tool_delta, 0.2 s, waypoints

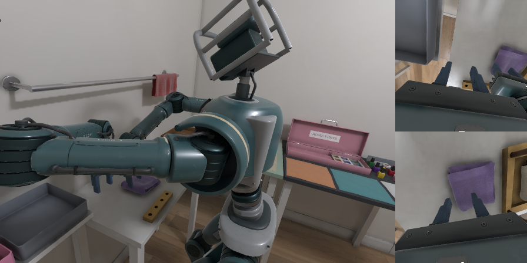R -218 523 707, 2 98 22, 37 -21 91, 47. L -284 449 566, 0 100 2, 37 -1 93, 44. Base. Camera 586, 4 36 93, 99 -10 0

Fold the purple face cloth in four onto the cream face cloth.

R501498520500500500500 L500500500 B500500500
